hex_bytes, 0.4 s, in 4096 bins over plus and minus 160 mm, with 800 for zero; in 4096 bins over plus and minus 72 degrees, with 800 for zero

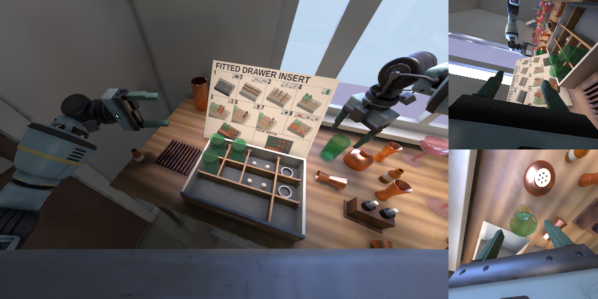R 412 365 350, 0 100 1, 33 1 -95, 85. L -181 263 343, 100 0 0, 0 100 0, 79. Base. Head 0 52. Camera 493, 0 79 62, 100 0 0

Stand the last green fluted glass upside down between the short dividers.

7FC80FA1E8008008003B3800800800800800800484800800800800800
